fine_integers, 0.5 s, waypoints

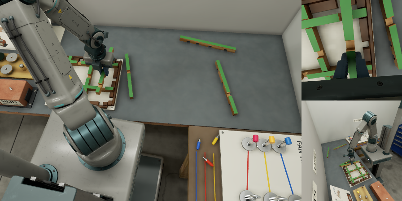R 398 103 927, 0 0 -100, 1 -100 0, 14. Base. Camera -123 -218 1762, 45 10 -89, 19 -98 -2
39765,10262,92663,31388,149,44,1400,0,0,0

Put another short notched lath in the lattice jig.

37004,10191,91144,31356,1569,-65,3,2,1,0
